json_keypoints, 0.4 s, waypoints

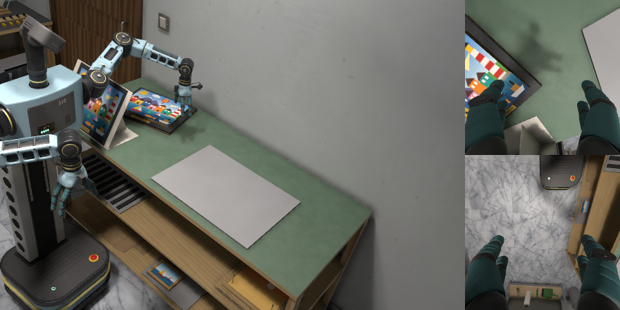R 461 -191 291, 0 0 -100, 0 100 0, 112, tips 19 -66 131, 19 66 131, -19 66 131, -19 -66 131. L 212 658 170, 0 0 -100, 83 -56 0, 112, tips 19 67 131, 19 -66 131, -19 -66 131, -19 66 131. Base. Camera 1340 -827 1301, -38 71 -59, 81 56 15
{"right": {"points": [461.1, -191.0, 410.5, 460.9, -256.9, 290.6, 460.9, -125.2, 290.5], "thumb": [18.6, -65.9, 131.2], "index": [18.6, 65.7, 131.2], "middle": [-18.6, 65.7, 131.2], "ring": [-18.6, -65.7, 131.2]}, "left": {"points": [212.0, 658.1, 290.1, 266.6, 621.0, 170.2, 157.8, 695.2, 170.0], "thumb": [18.9, 66.5, 130.7], "index": [18.6, -65.8, 131.1], "middle": [-18.6, -65.6, 131.2], "ring": [-18.6, 66.2, 131.2]}, "base": [0.0, 0.0, 0.000]}

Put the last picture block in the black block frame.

{"done": true}
